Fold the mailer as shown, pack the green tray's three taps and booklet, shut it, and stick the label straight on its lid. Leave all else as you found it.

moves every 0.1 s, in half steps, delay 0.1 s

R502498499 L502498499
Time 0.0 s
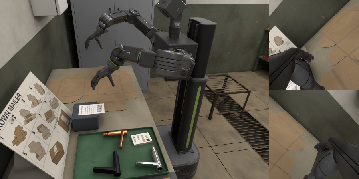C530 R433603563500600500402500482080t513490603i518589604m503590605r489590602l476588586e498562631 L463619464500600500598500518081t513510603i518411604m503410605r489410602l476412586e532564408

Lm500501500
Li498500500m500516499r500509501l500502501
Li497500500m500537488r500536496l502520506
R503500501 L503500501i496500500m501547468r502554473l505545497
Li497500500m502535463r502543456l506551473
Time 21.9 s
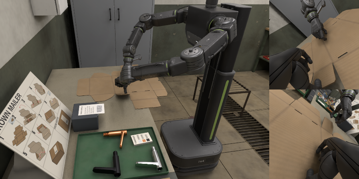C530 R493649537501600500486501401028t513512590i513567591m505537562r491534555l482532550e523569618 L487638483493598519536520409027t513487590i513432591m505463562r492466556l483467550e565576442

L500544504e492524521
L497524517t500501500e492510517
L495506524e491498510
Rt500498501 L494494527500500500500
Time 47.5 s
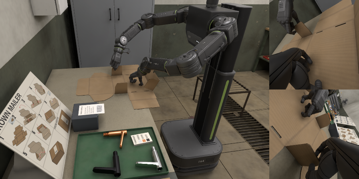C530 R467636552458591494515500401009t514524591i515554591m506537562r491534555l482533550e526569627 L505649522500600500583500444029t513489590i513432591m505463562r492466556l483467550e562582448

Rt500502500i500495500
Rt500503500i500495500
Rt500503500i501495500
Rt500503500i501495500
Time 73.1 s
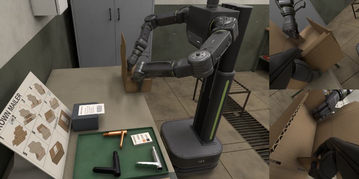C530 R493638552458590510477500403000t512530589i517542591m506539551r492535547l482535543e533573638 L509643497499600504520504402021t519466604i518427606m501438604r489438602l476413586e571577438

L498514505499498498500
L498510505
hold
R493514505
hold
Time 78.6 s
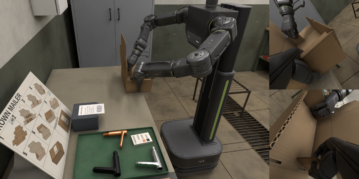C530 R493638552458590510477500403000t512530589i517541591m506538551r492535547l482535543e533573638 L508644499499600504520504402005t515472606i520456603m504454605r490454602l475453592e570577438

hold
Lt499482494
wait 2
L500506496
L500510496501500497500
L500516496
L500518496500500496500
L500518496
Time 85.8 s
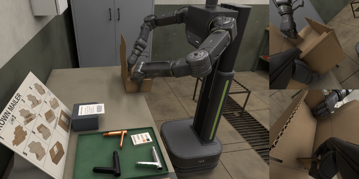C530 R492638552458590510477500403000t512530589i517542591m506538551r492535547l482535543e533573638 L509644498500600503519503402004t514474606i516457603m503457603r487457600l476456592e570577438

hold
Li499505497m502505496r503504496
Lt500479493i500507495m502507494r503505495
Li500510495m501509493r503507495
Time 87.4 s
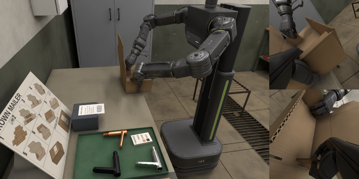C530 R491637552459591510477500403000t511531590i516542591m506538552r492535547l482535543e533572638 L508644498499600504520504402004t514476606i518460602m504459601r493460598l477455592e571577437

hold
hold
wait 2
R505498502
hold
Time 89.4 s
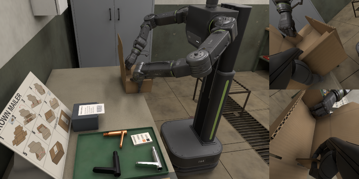C530 R492637552459591510477500403000t511531590i516542591m506538553r492535547l482535543e533572638 L508645498500600502521502402004t514477606i518460601m504460600r492460598l476456592e570577438

L503530488494496487500t500478493i499498501m500496503
L503532488494494487500
L503532488
L504530489501496488500
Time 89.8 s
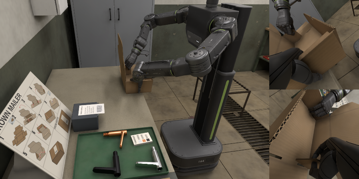C530 R492636553458590509477500403000t511531590i516542591m506538553r492535547l482535543e533572638 L508645497501600497522497402005t514472605i517455604m504454604r490451601l476454592e569576439

hold
L502530490
hold
hold
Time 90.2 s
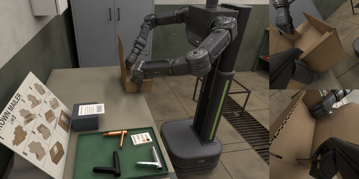C530 R492636553458590509477500403000t511531590i516542591m506538553r492535547l482535543e533572638 L508645497502600496522496403005t514471605i517454604m504453605r490451601l476454592e569576439

hold
Rt504509495i502491494
Rt500501500i500499500
Rt500499500i500501500
Rt500498500i500502500
Rt501498499i500503500
Rt501497499i500503500
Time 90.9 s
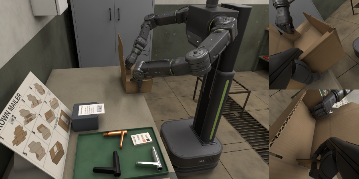C530 R492636553459590510477500403000t510528590i516543591m506538553r492535547l482535543e533572638 L508645497502600496522496403005t514471605i517454604m504453605r490451601l476454592e569576439

Rt502492501i499511500m500499504r500499503l500499503
Rt502488501i498515500
Rt501485501i497518500m500499509r500498504l500499505
Rr500499505 L503530492
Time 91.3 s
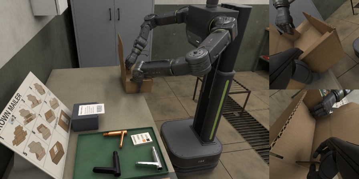C530 R492636553458590510477500403011t512521591i515553592m506537555r492534550l482534545e533572638 L508645496502600496522496403005t514471605i517454604m504453605r490451601l476454592e569576439

Rt500495500
Rr500501504l500500501
Rl501499502
hold
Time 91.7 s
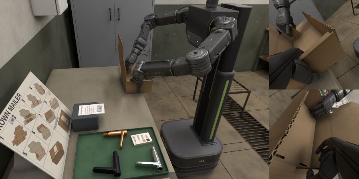C530 R492636553458590510477500403027t512511591i513565592m506536562r492534555l481534548e533572638 L508645496502600497522497403005t514471605i518453604m504452605r490451601l476453592e569576438

hold
Rt501500500
Rt501501500
R495504493
R493504494
hold
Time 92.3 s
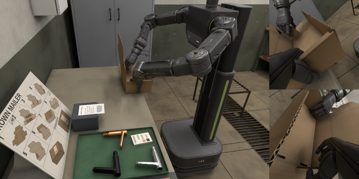C530 R492637553458590510477500403026t513512591i513565592m506536562r492534556l482533550e533572638 L508645496502600497522497403005t514471605i518453604m504452605r490451601l476453592e569576438

R496502495
hold
hold
hold
R501466497t499496501i499505501
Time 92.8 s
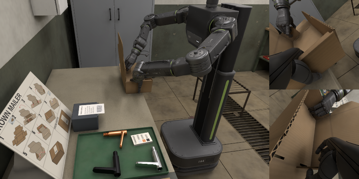C530 R491637552458590510477500403026t513512591i513565592m506536562r492534556l482533550e532572638 L508645496502600497522497403005t514471605i518453604m504452605r490451601l476453592e569576438

R505432502499500498500t499490508i499511508
R519410513499498494500t500488512i500515513
R533418529498494486500t500484510i500515510
R554446553498490475500t501487505i501511504e536440563
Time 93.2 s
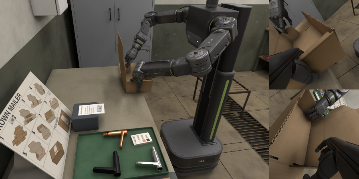C530 R494624554461592509478500402048t513498602i512583604m506537562r492534556l482533550e534565642 L508645496502600497522497403005t514470605i518453604m504452605r490451602l476453592e569576438

R570476574496486467500t501491501i501506500
R580496587496484460500t500496499
R584504592495482459500t499499500i500501500
R585506594495482459500
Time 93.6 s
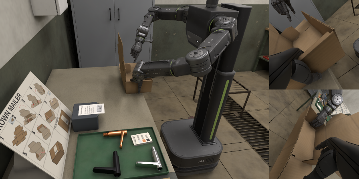C530 R506621566476597505485501401060t513490603i513589604m506537562r492534556l482533550e541559652 L508645496502600497522497403005t514470605i517453604m504452605r490451602l476453592e569576438

R583512588495482459500
R563536573496484467500
R539566553496484476500
R514592536498486486500
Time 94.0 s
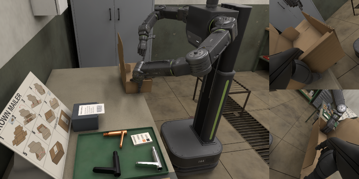C530 R520626581497600500497500400060t512490603i513588604m506537562r492534556l482533550e555558663 L508645496502600497522497403005t514470605i517453604m504452605r490451602l476453592e569576439

R501598522499486494500
R496574511
hold
hold
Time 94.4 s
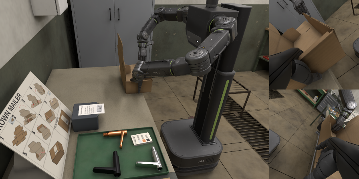C530 R520639585500600499503499400060t512490603i513588604m506537562r492534556l482533550e554563662 L508645497502600496522495403005t514472605i517454604m504453605r490451602l476454592e569576439

R498504495
hold
Rr499500500 Lt500484495
R497502497502500499500
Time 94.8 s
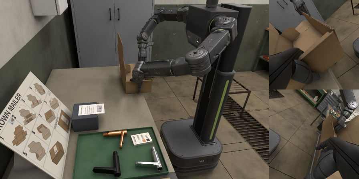C530 R520640584500600499503499400060t512490603i513588604m506537562r492534556l482533550e553563662 L508645496502600496522496403005t514471605i517453604m504453605r490451602l476454592e569576439

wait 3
R498500496
hold
hold
Rr501500500
R490504493502508499500
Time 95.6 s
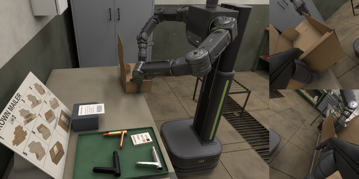C530 R520639584500600500503500400060t512490603i513588604m506537562r491534555l482533550e553563662 L508645496502600497522496403005t514471605i517453604m504452605r490451602l476454592e569576439

R481512487502524499500e488496492
R465514476500536500500
R449510464500544500500
R442504449500544500500
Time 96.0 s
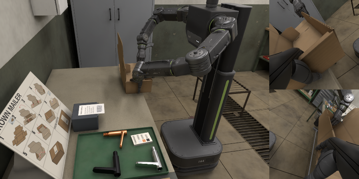C530 R516641582500600500486500401060t512490603i513588604m506536562r492534555l482533550e550563660 L508645496502600497522496403005t514471605i517453604m504452605r490451602l476454592e569576439

R444502437500542500500r499500500
R455500424500540500500i498504498
R474500417501540502500i498506498
R496500417501536502500
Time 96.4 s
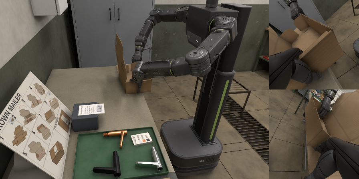C530 R509641573501600500466500406058t512490603i514583606m506536562r491534555l482533550e545564655 L508645496502600497523496403005t514470605i517453604m504452605r490451602l476454592e569576439

R515500419501530502500i498508497
R532500429498520501500i500507497
R546500445498512501500
R557500462
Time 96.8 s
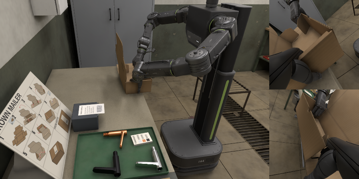C530 R512641560500600500451500413061t512490603i512590603m506537562r491534555l482533550e540570648 L508645496502600497523497403005t514470605i517453604m504452605r490451602l476454592e569576439

R562500477i501503499
R554500485
Ri501503499
R502490495502500499500
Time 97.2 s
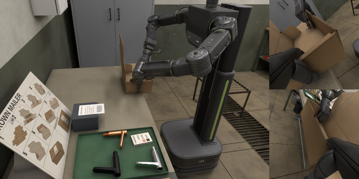C530 R521641556500600499449499414062t512490603i513592603m505537562r491534555l482533550e541574648 L508645495502600497522497402006t514472605i517454604m504453605r490451602l476453592e569576438

R468468497i501500500e484472494
R449438498i500499501e481450497 Le491508510
R444412507500496500500i500498501m499500500
R447408519498500501500
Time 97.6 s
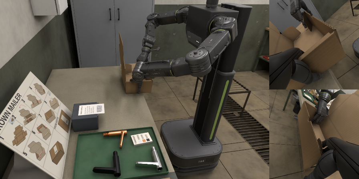C530 R517635556500600500449500414062t512490603i513592603m506537562r491534555l482533550e539571647 L508645496502600497521497402005t514471605i517454604m504453605r490451602l476453592e569576439

R451418528497512503500i500498501
R451444533495526504500
R450472535494536507500m501500500
R453496536491542509500
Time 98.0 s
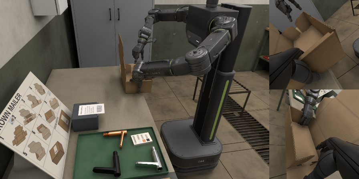C530 R508621561498600497441497420061t512490603i513589604m505537562r491534555l482533550e541563652 L508646496502600497522497402005t514471605i517454604m504453605r490451602l476453592e569575439

R462512539490544511500
R480526544487544515500
R500540550485542520500
R523554558483536525500
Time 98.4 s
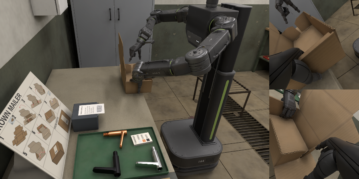C530 R503625569489599492423486438060t512490603i513589604m506537562r491534555l482533550e548567657 L508646496502600497522497402005t514471605i517454604m504453605r490451602l476453592e569575439

R546566565482532530500
R562574571482528534500
R573580571481526537500
R575580570479524538500
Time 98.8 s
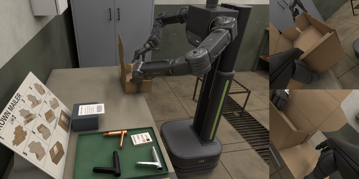C530 R511636580469594485418466455060t512490603i513589604m506537562r491534555l482533550e562573664 L508646496502600497522497402005t514471605i517454604m504453605r490451602l476453592e569575439

R576582569479522538500e554532513
R564566555483518531500
R541540532489510520500
R517516510
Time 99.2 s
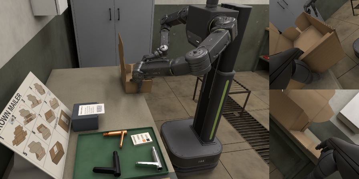C530 R522647591451585480421447468060t512490603i513589604m506537562r491534555l482533550e569578666 L508645496502600497522496402005t514471605i517454604m504453605r490451602l476453592e569575439

hold
R498502496500500500500
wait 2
R497500497
Rt500497499i500504499m499501504r500500501
Rt501490496i502511495m499509519r500500510l500500504
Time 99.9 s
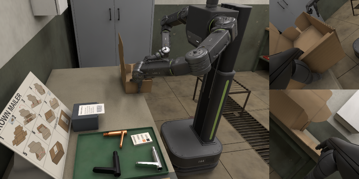C530 R523648591450584480422446469060t512490603i513589604m506537562r491534555l482533550e569578666 L508646496502600497522496402005t514471605i517454604m504453605r490451602l476453592e569575439

Rt500484491i504520488m498538534r498520535l499506524
Rt499483488i504516489m499566525r497558538l495534537
Ri503511491m500564507r497570521l492567519
Rt499495494i501507493m499540493r500557498l493563498
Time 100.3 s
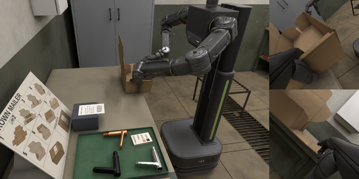C530 R523648591450584480422446469080t512472593i517607594m504585599r489568597l480550584e569578666 L508646496502600497522496402005t514471605i517454604m504453605r490451602l476453592e569575439

Rt499498497i501503497r501527491l496539482
Ri500500499r501511494l500513488
R500506500499500503500t501499499i500499500l500505494
R508528508495496513500
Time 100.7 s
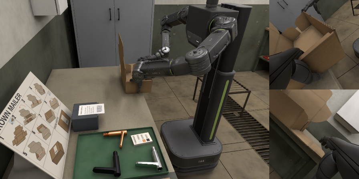C530 R523648591449584480422446469080t511469589i518610590m503611591r489610589l474604571e569578666 L508646496502600497522496402005t514471605i517454604m504453605r490451602l476453592e569575439

R517554514489494525500 L505530496500496489500
R523574518486490532500t501500500 L505530498498496490500
R521584519483486536500 L505530498497498488500
R508586514483484536500 L505528496498498490500
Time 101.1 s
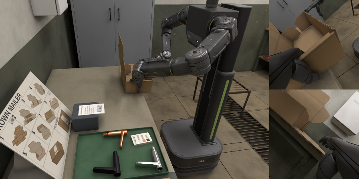C530 R525656593439575473432433470080t513469589i518610590m503611591r489611588l474605570e571586663 L508646496503600495522495403005t514471605i517454604m504453605r490451602l476453592e568575439

R492582506484484533500e505580452 L505528496498498490500
R471562498489486525500e505566456
R454538494493490514500e503546468
R441516491497494508500
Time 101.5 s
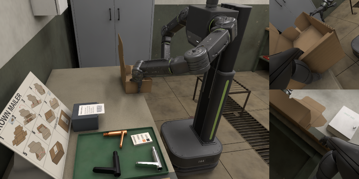C530 R523668594430559461448420471080t513469589i518610590m503611591r489611588l474605570e571598656 L508646496503600493522493403005t514471605i517454604m504453605r490451602l476453592e567574439

R439506490
R455500492
hold
hold
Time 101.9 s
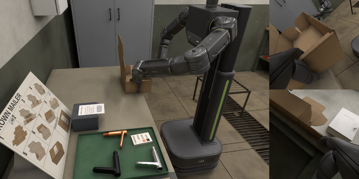C530 R514669593429557459450418471080t513469589i518610590m503611591r489611588l474605570e569600654 L508646496503600493522493403005t514471605i517454604m504453605r490451602l476453592e567574439

hold
hold
hold
R495468498500498500500t500502503i500497503m500497503r500497502l501498502
R491436500501498497500t500508507i500491507m500492507r500492507l502494507
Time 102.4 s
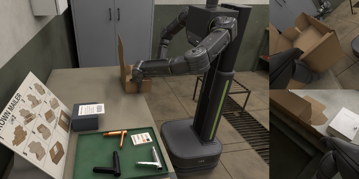C530 R514668593429557459450418471080t513469590i518610590m503610591r489610588l474605570e569599654 L508646496503600493522493403005t514471605i517453604m504453605r490451602l476453592e568574439

R488410499502496495500t500511509i500487509m500488509r500488509l502491509
R488402492505498491500t500510507i500487509m500488509r500488509l501492508
R490400483508502488500i500488508m500488508r500487508l501490508
R492402471506506484500t500504502i500489506m500488505r500488505l500490508
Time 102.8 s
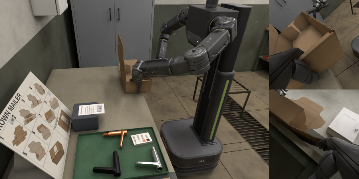C530 R512653593432561460447421469080t513481599i518595601m503595603r489596599l476594581e570587662 L508646496503600494522493403005t514470605i517453604m504452604r490451602l476453592e568574439

R497410460497506477500t500504502i500493503m500494502r500494503l500495504
R503420448485504472500t500506503i500496502m500497501r500496501l500496503
R505432443475502469500t500508504
R506440440468502468500t500504502i500499500l500498501
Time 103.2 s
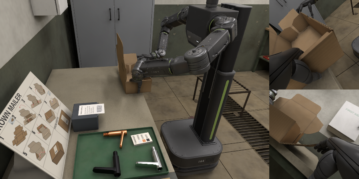C530 R513640587439568460436428473080t513486602i517587605m503588605r489589602l476588586e570581666 L508646496503600494523494403005t514470605i517453604m504452604r490451602l476454592e568575439

R507446442464502468500t500505501i500497501m500497500
R506448440464506468500t500508501i501497501m500496500
R506458440463514477500t500510502i501497501
R507468442465522485500t500499500i501506498m500502499
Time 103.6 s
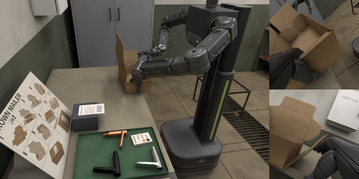C530 R515631577451569447423437489076t513494604i517581607m503585606r489588602l476586587e569579666 L508646496503600494523494403005t514470605i517453604m504452604r490451602l476454592e568574439

R505480443467530490500t500496500i501508498m500503500e478564460
R504486444470536496500i501509497
R499490439477540497500i501508497
R497492438484542498500e495608419
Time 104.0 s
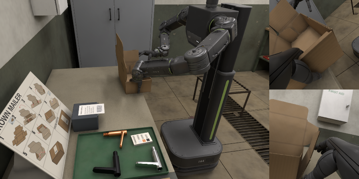C530 R516626567443561445421442518080t513492604i517586605m503587606r489588602l476586587e566592658 L508646496504600494523493403005t514470605i517453604m504452604r490451602l476454592e568574439

R496494451491530500500e504584435
R499498472497518499500i502505498
R498500490
hold
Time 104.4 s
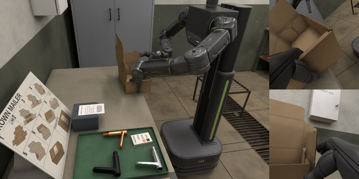C530 R515625561436559451424443531080t513492604i518588605m503587606r489588602l476586587e566602650 L508646496503600494523493403005t514470605i517453604m504452604r490451602l476454592e568574439

Ri501503499
hold
R487500495505494502500
R467498490514484507500e497488508
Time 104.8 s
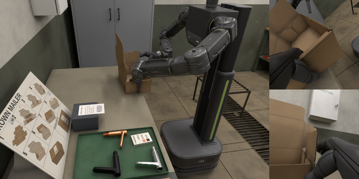C530 R515626561436559451424443530080t513492604i518590604m503587606r489588602l476586587e566603649 L508646496503600494523493403005t514470605i517453604m504452604r490451602l476454592e568574439

R461496487525476511500i500499500e492482512
R470496482531470510500
R489498481535468509500i500498500
R500500480536468506500
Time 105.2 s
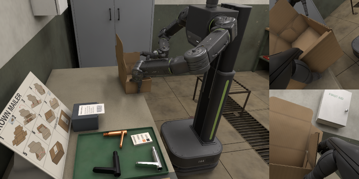C530 R510625559440563451424435509080t513492604i518586605m503587606r489588602l476586587e564599651 L508646496504600494523493403005t514470605i517453604m504452604r490451602l476454592e567574439

R504500479536468502500
R504502479537470499500
R504502479537470495500i502502499
R506504478540472491500
